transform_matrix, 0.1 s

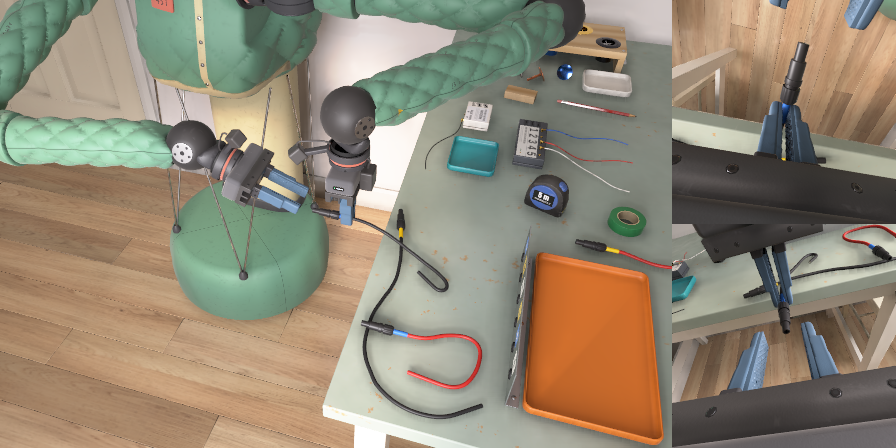R 525 439 62, -6 93 -36, 100 6 -1, 36. L 520 534 45, 0 0 -100, -100 -6 0, 6. Camera 1258 791 761, -68 -26 -69, -35 94 -1
right matrix: -0.015 0.998 -0.055 0.525 0.362 0.057 0.930 0.439 0.932 -0.006 -0.363 0.062; gripper: 0.036
left matrix: 0.059 -0.998 0.000 0.520 -0.998 -0.059 0.000 0.534 0.000 0.000 -1.000 0.045; gripper: 0.006

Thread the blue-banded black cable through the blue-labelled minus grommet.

right matrix: -0.015 0.998 -0.056 0.524 0.363 0.057 0.930 0.446 0.932 -0.006 -0.363 0.060
left matrix: 0.059 -0.998 0.000 0.520 -0.998 -0.059 0.001 0.534 -0.001 0.000 -1.000 0.046; gripper: 0.000
